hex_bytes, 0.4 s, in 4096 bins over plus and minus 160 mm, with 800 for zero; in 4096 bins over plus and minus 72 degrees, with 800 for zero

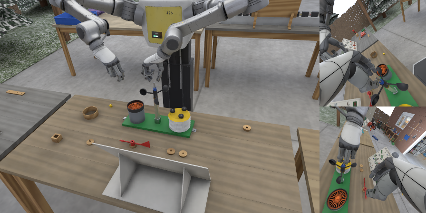R -233 503 942, 11 99 9, 64 0 -77, 34, tips 14 26 134, 25 76 136, 7 76 136, -11 43 71. L -67 549 985, 0 100 2, 95 1 -32, 24, tips 15 -31 134, 26 -70 136, 7 -71 135, -11 -44 71. Base. Camera 847, -4 59 81, 100 7 0

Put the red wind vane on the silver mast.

6718D4BBD7C382E9CAAD38008008008008008008008008008008008007ACA856AA8027F5718C62800800800800800800800800800800800800800800800
